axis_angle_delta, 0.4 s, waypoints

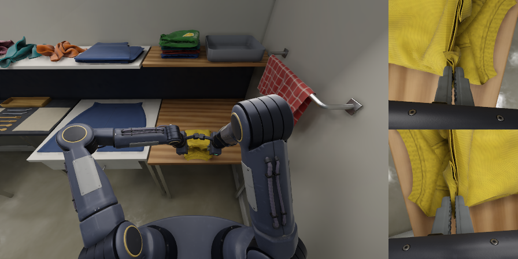R 512 -84 817, 37 23 -90, 93 -9 35, 6. L 515 43 818, 36 -23 -91, -93 -8 -35, 3. Base. Head 0 47. Camera 53 1 1467, 68 0 -73, 0 -100 0

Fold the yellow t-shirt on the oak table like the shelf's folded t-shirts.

right position: -1.2 -0.1 -1.6; rotation: -0.01 -0.93 -0.38 2.6; gripper: 0.7
left position: -1.2 -0.2 -1.7; rotation: -0.03 -0.94 0.35 2.7; gripper: 0.1
base: 0.0 0.0 0.0
